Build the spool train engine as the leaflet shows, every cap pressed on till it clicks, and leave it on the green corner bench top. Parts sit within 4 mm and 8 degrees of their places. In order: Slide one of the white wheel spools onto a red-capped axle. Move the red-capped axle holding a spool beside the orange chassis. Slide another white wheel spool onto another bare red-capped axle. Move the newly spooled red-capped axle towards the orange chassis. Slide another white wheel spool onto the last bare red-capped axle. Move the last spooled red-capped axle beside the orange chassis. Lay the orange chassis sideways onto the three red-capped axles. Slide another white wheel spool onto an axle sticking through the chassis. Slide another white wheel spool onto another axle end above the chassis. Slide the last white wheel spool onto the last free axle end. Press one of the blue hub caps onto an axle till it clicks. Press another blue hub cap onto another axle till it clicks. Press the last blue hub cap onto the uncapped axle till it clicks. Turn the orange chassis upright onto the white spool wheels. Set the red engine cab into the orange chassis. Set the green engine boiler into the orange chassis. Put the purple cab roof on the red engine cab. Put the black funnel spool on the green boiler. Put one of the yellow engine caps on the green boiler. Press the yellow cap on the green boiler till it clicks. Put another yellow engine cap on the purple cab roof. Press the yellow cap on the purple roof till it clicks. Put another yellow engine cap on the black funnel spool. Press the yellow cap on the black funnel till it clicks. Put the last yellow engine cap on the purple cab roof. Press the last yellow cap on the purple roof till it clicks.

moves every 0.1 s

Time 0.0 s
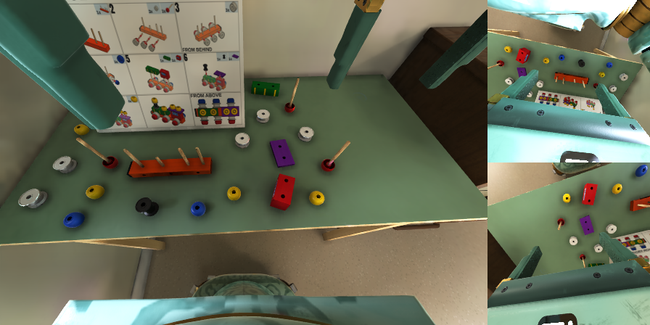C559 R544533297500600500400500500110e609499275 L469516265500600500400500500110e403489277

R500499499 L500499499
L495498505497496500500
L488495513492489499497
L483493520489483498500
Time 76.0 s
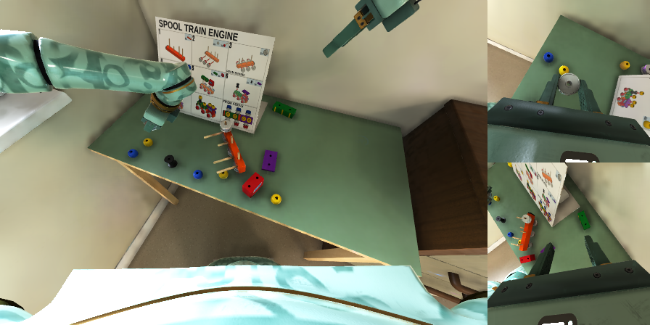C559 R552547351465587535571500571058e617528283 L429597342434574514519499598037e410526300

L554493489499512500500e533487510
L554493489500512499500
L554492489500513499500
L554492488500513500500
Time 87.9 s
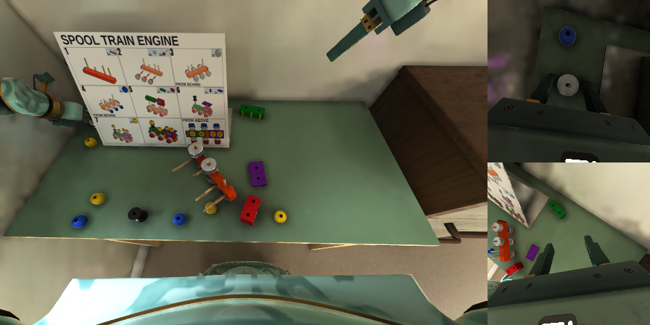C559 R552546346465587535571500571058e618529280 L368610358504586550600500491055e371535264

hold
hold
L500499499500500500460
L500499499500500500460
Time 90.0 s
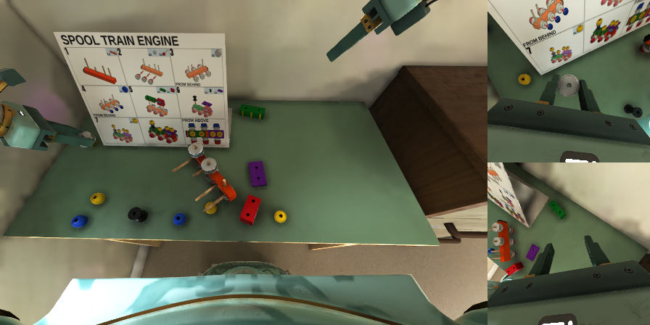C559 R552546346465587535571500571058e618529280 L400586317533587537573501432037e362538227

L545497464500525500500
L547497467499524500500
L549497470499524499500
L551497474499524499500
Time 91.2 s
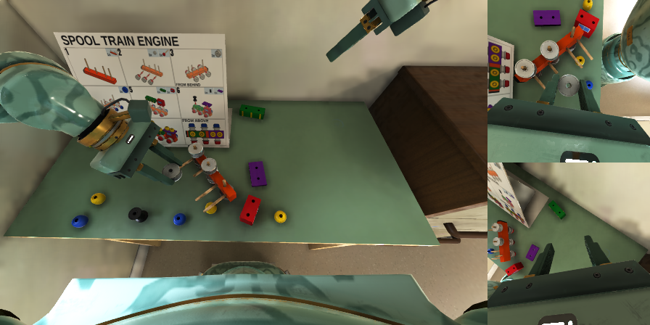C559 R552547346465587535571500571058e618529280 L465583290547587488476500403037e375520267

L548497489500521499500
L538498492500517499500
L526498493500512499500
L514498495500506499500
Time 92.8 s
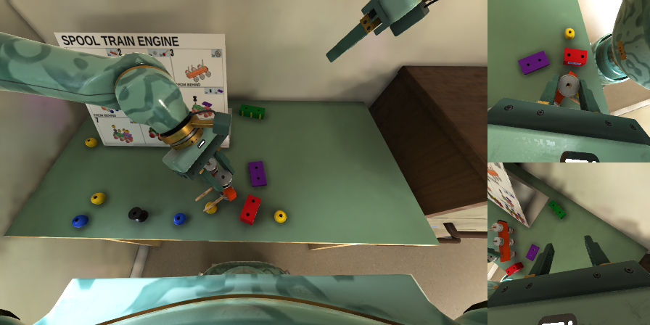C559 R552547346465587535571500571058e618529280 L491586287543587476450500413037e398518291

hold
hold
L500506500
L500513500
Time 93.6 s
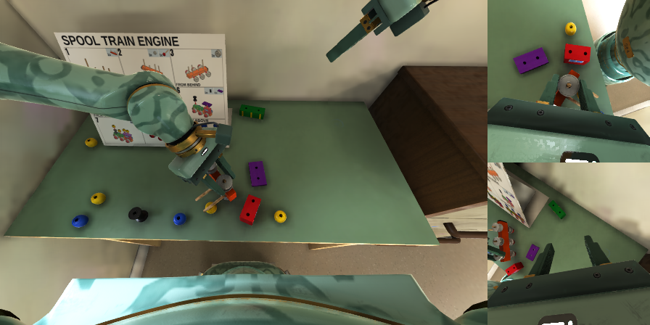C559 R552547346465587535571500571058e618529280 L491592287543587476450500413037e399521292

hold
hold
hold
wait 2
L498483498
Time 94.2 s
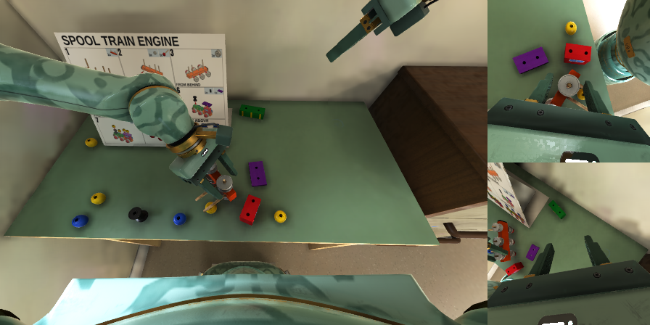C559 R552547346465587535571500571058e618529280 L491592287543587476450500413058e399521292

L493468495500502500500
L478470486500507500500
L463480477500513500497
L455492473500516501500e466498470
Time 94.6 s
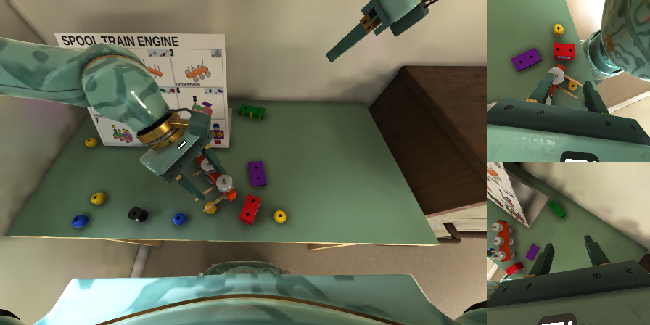C559 R552547346465587535571500571058e618529280 L482581282541587472442501419054e390517284

L454502472499516501500e469501469
L457516474499516501500
L463529478499516501497
L475539485499516501500
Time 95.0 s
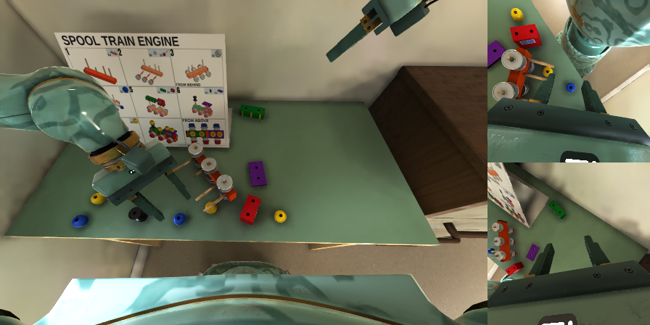C559 R552547346465587535571500571058e618529280 L464587271533587463425501434052e378521273

L486543492500515501500
L494536497500511501500
L497525498500508501500
L498513499
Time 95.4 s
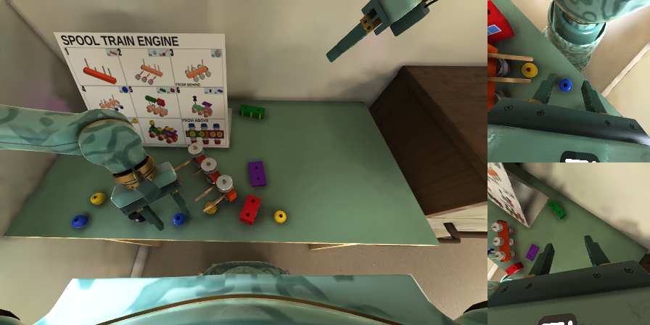C559 R552547346465587535571500571058e618529280 L460602269525587457414500449052e381527277

hold
hold
hold
L501508501
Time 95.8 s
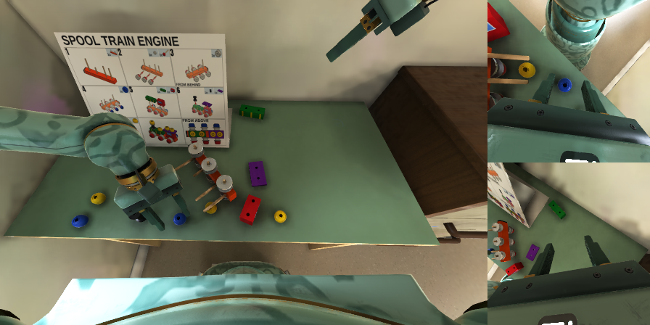C559 R552547346465587535571500571058e618529280 L460604269525587457414500450052e381527278

L502515503
L502514502e506504507
L501509501
L500506500
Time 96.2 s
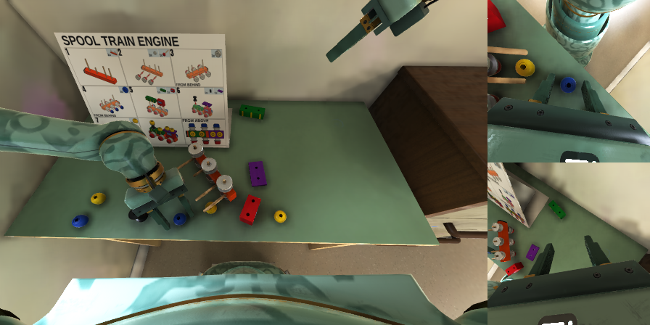C559 R552547346465587535571500571058e618529280 L460610270525587457414500449052e383530280

L500504500
L500502500
hold
hold
L500500499500500500460
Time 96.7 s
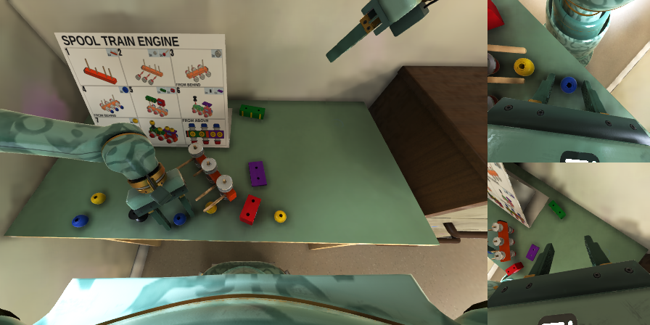C559 R552547346465587535571500571058e618529280 L460611270525587457414500449052e383530280

L500500499500500500460
L500499499500500500460
L500499500500500500490
L500500500500500500490
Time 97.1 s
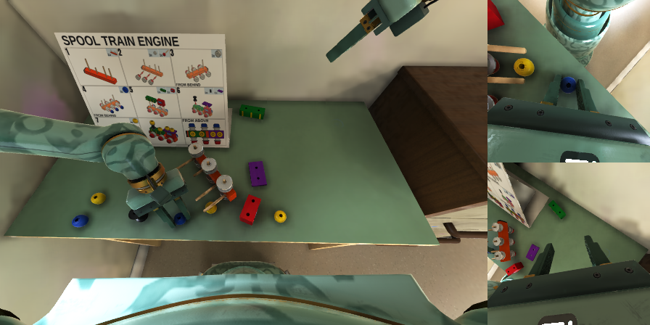C559 R552547346465587535571500571058e618529280 L460611270525587457414500449029e383530280

L500500499500500500490
hold
hold
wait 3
L502482501500497500500
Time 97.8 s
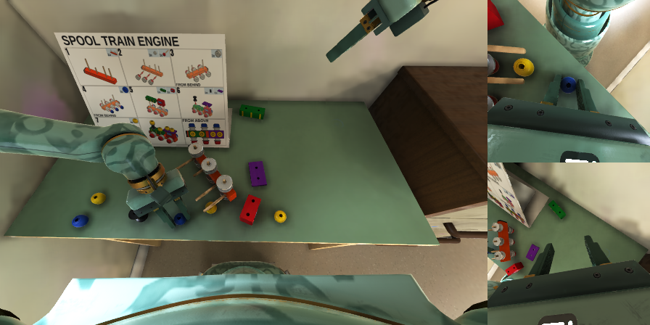C559 R552547346465587535571500571058e618529280 L460610270525587457414499449029e383530280

L505464504500494500500
L512456509500489500500
L520455515500484499500
L527460522500481499500e508482504
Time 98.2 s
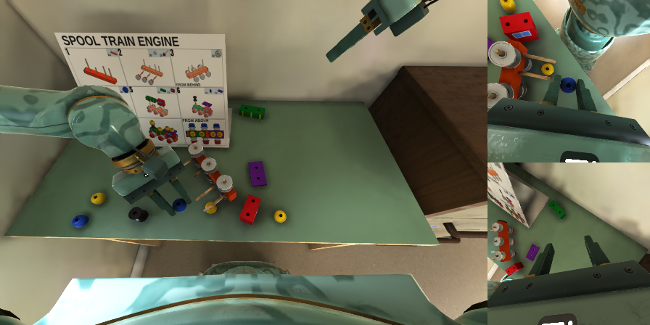C559 R552547346465587535571500571058e618529280 L467591275533587463425500433029e381524277

L532466527500481499500
L535472529500482499500
L535479528500483499500
L528490522500487499500
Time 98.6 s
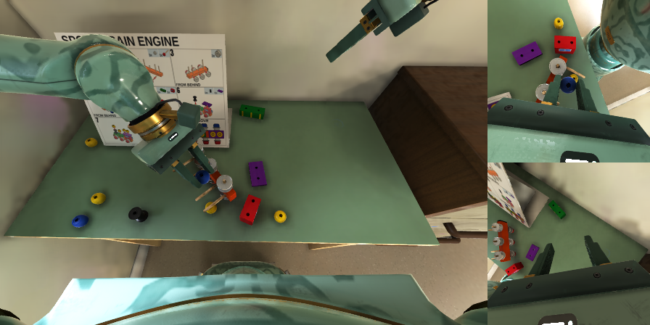C559 R552547346465587535571500571058e618529280 L481581287541587473445500417029e389517284

L519499516501491499500
L509501508501495500500
L502500502500498500500
hold
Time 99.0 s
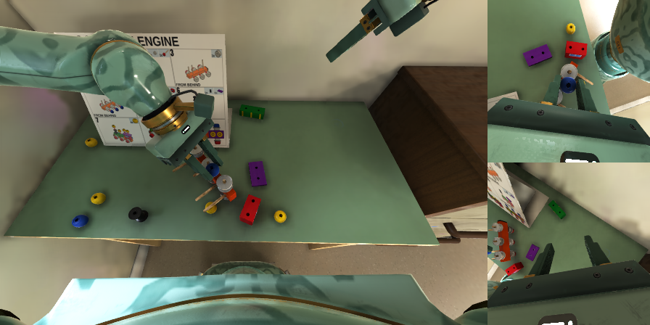C559 R552547346465587535571500571058e618529280 L485581291543587475450500413029e393517287

hold
L509501494
L518502489
L516505490
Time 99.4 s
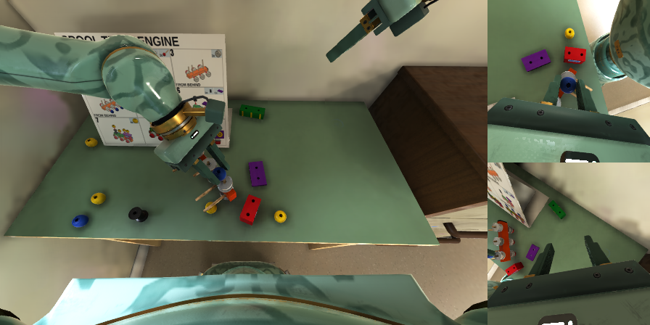C559 R552547346465587535571500571058e618529280 L490582288543587475450500413029e396517289

L508508494
L503508497
L501506499
L500504500
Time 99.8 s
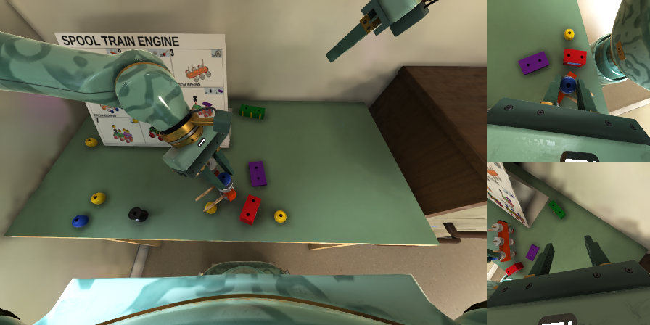C559 R552547346465587535571500571058e618529280 L491585287543587475450500413029e398518291

L500503500
L500502499
hold
hold
hold
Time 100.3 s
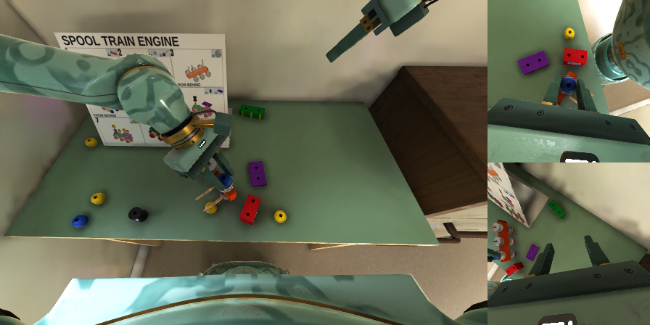C559 R552547346465587535571500571058e618529280 L491586287543587475450500413029e398519291

L499502500
L499504500
L500505499e502499501
L500507499
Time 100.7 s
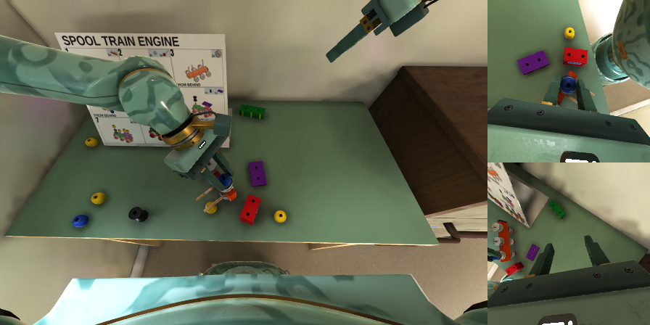C559 R552547346465587535571500571058e618529280 L491587287543587475450500413029e398519291

L500509500
L500511500
hold
hold
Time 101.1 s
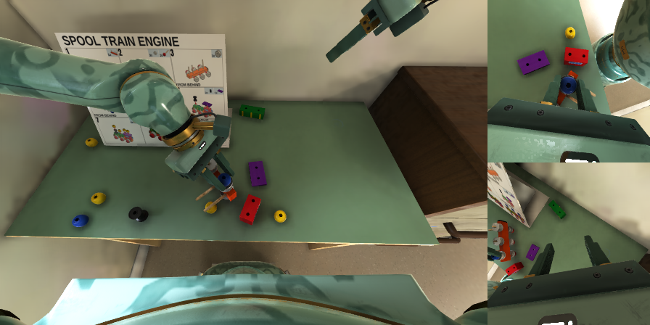C559 R552547346465587535571500571058e618529280 L491588287544586476450501413029e398519291

hold
hold
L499505499
L499502499
L500501498
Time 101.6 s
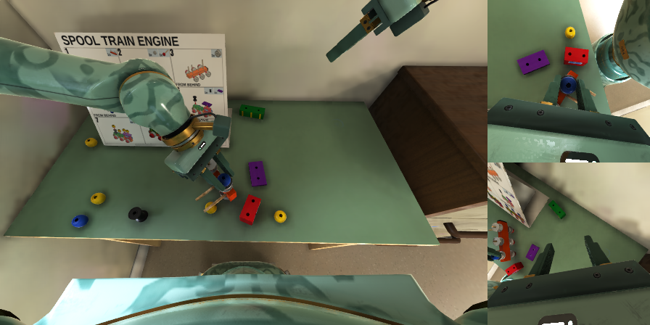C559 R552547346465587535571500571058e618529280 L491587287544587476450500413029e398519291

L500500498500500501513
hold
hold
hold
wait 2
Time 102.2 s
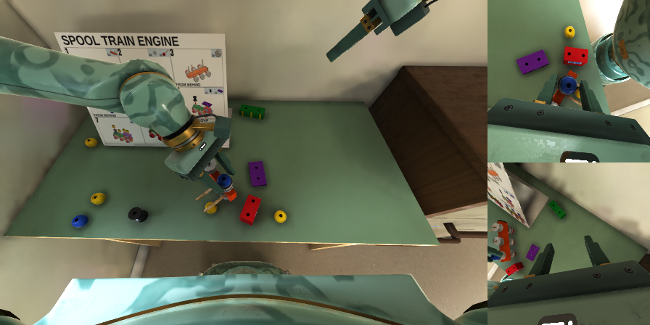C559 R552547346465587535571500571058e618529280 L491588287543587475450500413042e398519291

L494486501500499500500
L485473503500496500500
L470476506500488499500
L457486509500481498500
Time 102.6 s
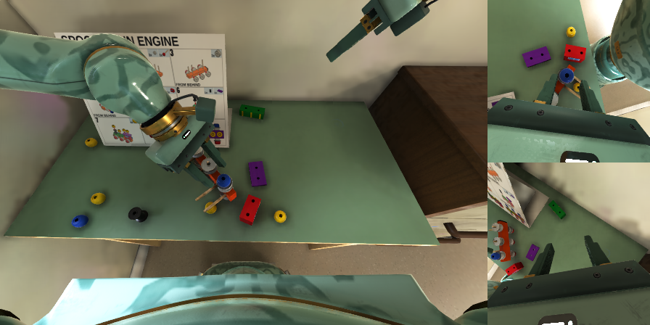C559 R552547346465587535571500571058e618529280 L484580289545587479458500409042e390516284

L451494511499478498500
L450498512499478498500e457513447
L450499512500477498500e465515445
L450499512500477498500
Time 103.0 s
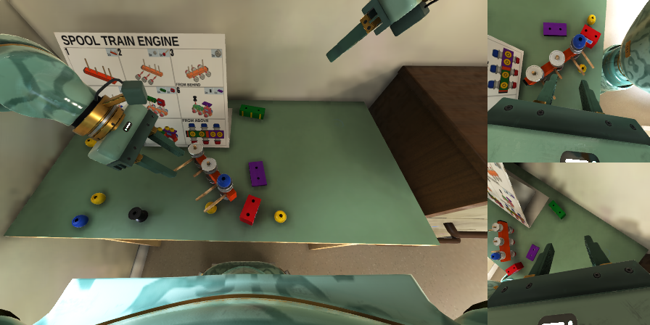C559 R552547346465587535570500571058e618529280 L462578294553584496491501400042e371522261

L449500512500477498500
L448501513500477498500
L448500514500477498500
L448500515500477499500
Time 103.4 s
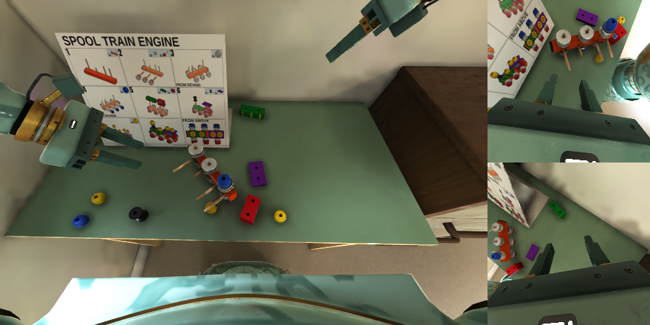C559 R552547346465587535571500571058e618529280 L440578300555582515525500403042e362533237

L449500518501477499500
L450500521501477499503e501516474
L451500526501477499500e501512485
L453500530501477498500
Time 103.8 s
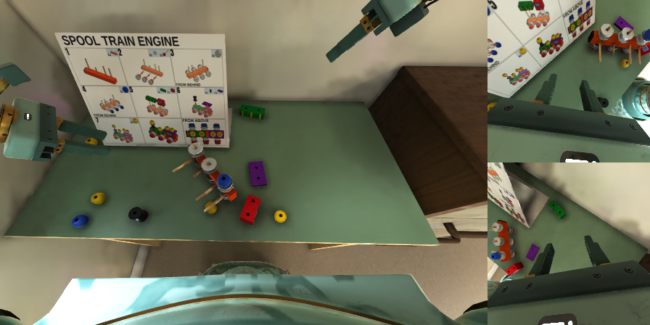C559 R552547346465587535571500571058e618529280 L419577309549581533556500417045e362539225

L454499532502477499500
L456499534502477499500
L456499536502476499500
L456499536502476500500
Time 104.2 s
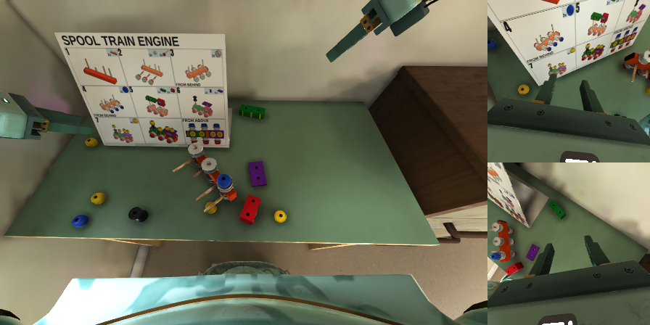C559 R552547346465587535571500571058e618529280 L399577324537578550581499442045e362539226

L456499536503477500500
L456499536503477500500
L456500536503476500500
L457502535503476500500
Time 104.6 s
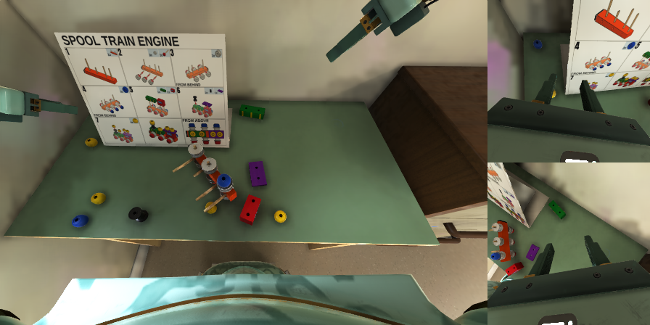C559 R552547346465587535571500571058e618529280 L380577340518576562596500473045e362535233

L459507532502478500500
L464513528502480501500
L475517519502483501500e502494517
L487517509502488501500e502496510
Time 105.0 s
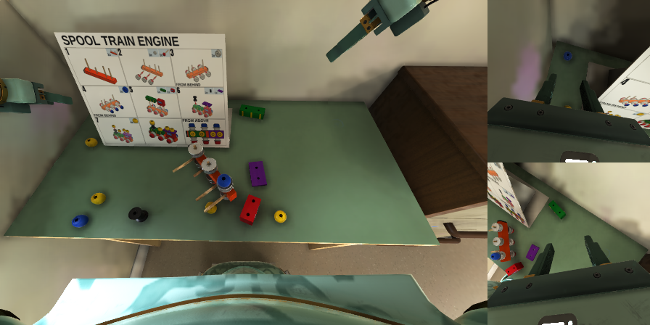C559 R552547346465587535571500571058e618529280 L366583351499575566600500502045e363532242

L495509504502494501500
L499503501
hold
hold
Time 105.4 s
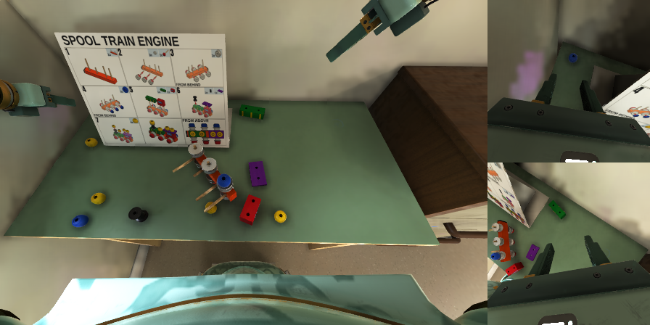C559 R552547346465587535571500571058e618529280 L364585352495574567600500507045e364532244

L500508509
L500516519500501500500
L501519523500502500500
L501518523
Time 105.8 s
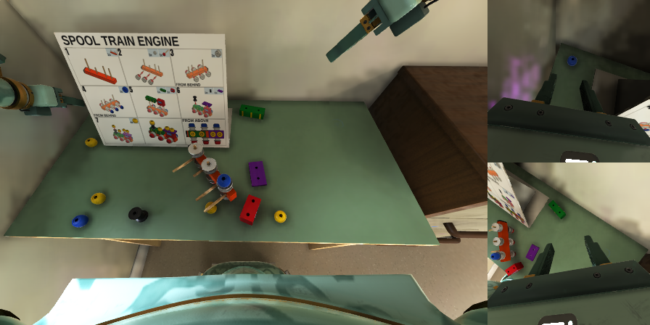C559 R552547346465587535571500571058e618529280 L365591359496574567600500506045e366531252

L501518523500501500500
L501519523
L501519523500501500500
L501518523
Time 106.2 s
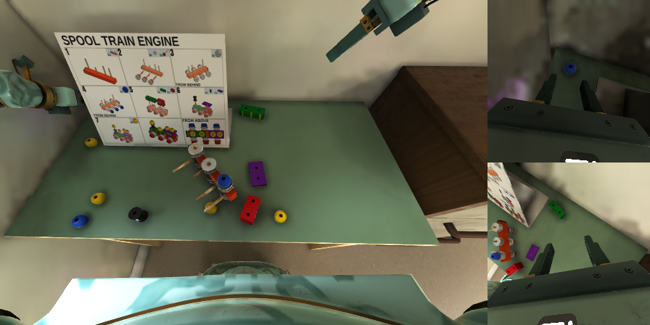C559 R552547346465587535571500571058e618529280 L365600369497574567600500504045e371534264

L501519523
L500518522
L500516517
L500512511
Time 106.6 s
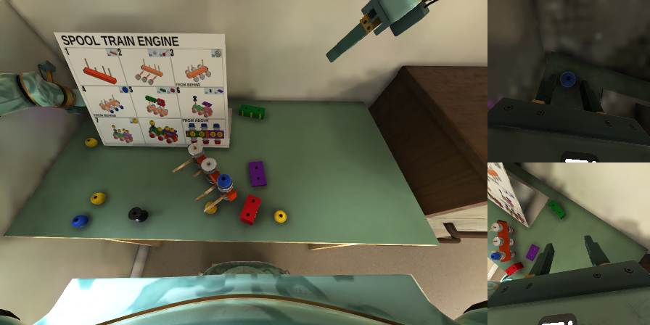C559 R552547346465587535571500571058e618529280 L365608378497574567600500504045e378541275

L500507507
L500504504
hold
hold
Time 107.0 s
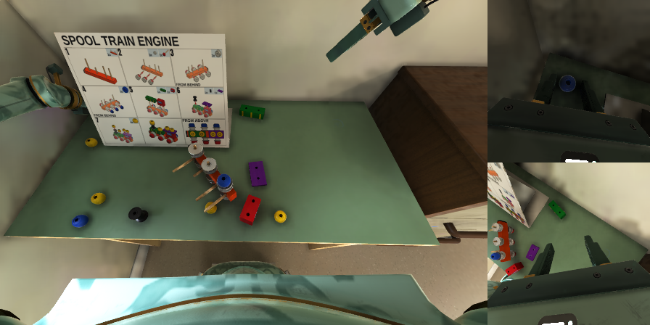C559 R552547346465587535571500571058e618529280 L365611380497574567600500504045e381543278

L500499499501500500460
L500499499500500500460
L500499500500500500463
hold
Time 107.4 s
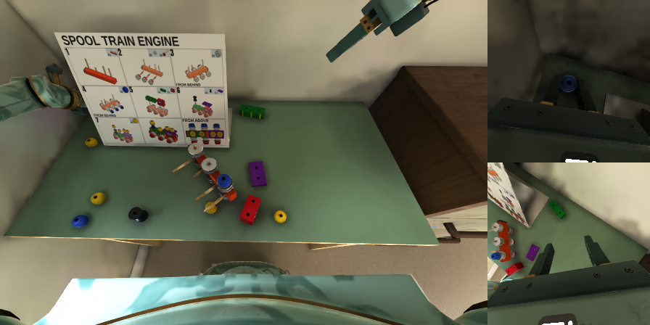C559 R552547346465587535571500571058e618529280 L365611380497574567600500504029e381543277

hold
L500499499
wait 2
L500485489
L499471477
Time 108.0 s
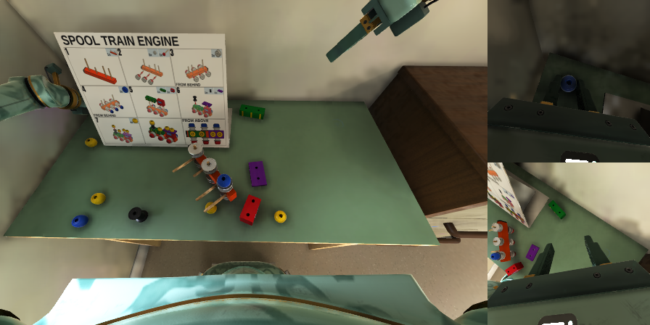C559 R552547346465587535571500571058e618529280 L365608379497574567600500504029e379541275

L498465466
L499467460
L500468457
L500467455499501500500
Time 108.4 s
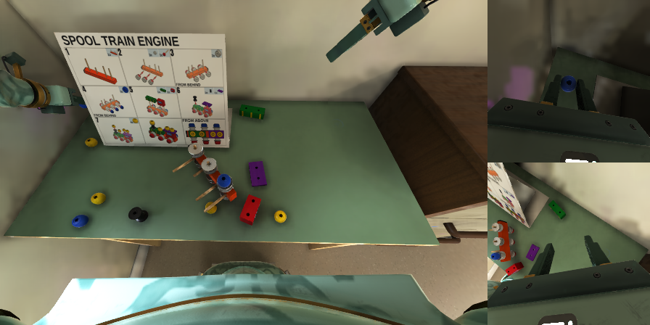C559 R552547346465587535570500571058e618529280 L365594363497574568600500504029e368532256

L502467455499504500500
L506468457500508500500
L520474461500515500500
L536480466499521500500
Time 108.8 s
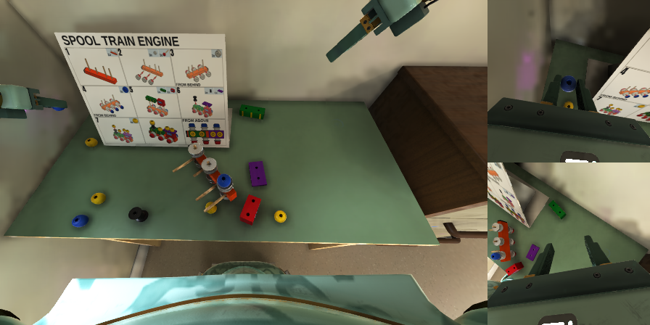C559 R552547346465587535570500571058e619529280 L369581345505574568600501492029e362535236

L547489472499524500500
L553496478499526500500
L556500482499526500500
L557501483500525499500
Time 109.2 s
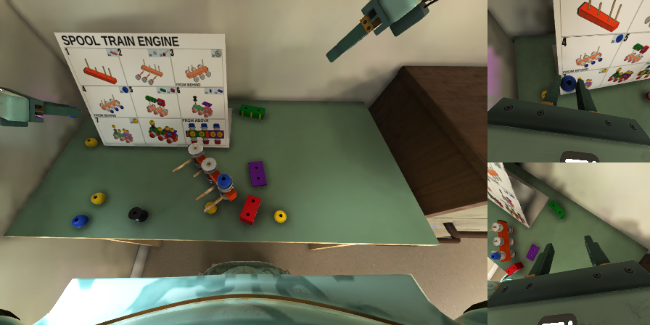C559 R552547346465587535571500571058e618529280 L390578335528574561590501457029e362537230

L557502483500525499500
L556502483500526500500
L556502483500526500500
L557502482499525500500
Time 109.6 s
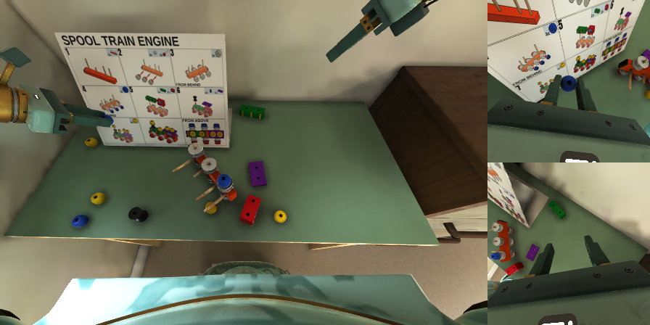C559 R552547346465587535571500571058e618529280 L414579328548574547568501427029e362535234

L556502482499525500500
L556503481500526500500e504488528
L555502481500525499500e507485531
L553501482500524500500
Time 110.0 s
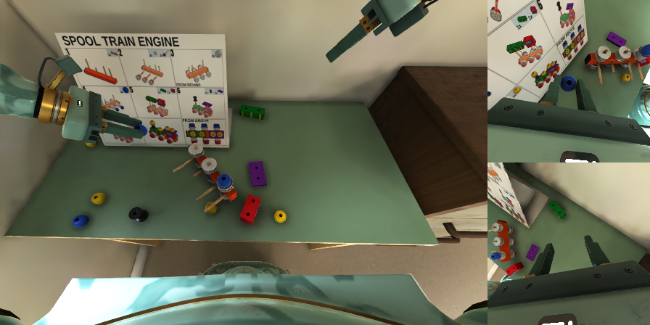C559 R552547346465587535571500571058e618529280 L439580320562575525537501407029e364531246

L551502482500524500500
L547502484500522500500
L537501487500517499500
L526500490500512499500
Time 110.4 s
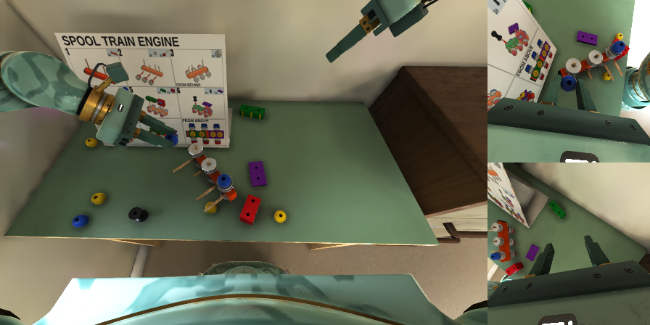C559 R552547346465587535571500571058e618529280 L458581313566575505506501400029e370527261

L513500495500506500500
L504500498500502500500
hold
L499499500
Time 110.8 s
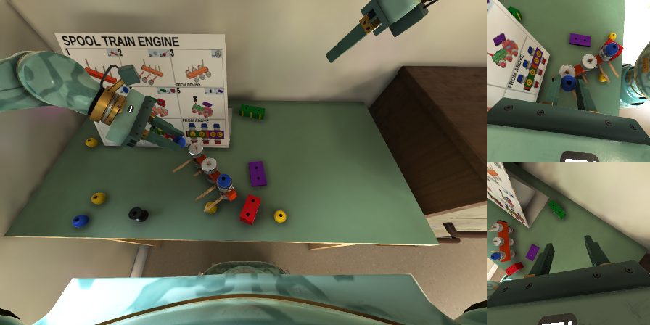C559 R552547346465587535571500571058e618529280 L462582312567575501500501400029e372527264

L501499500
L511500501
L520501502e511493517
L519503502
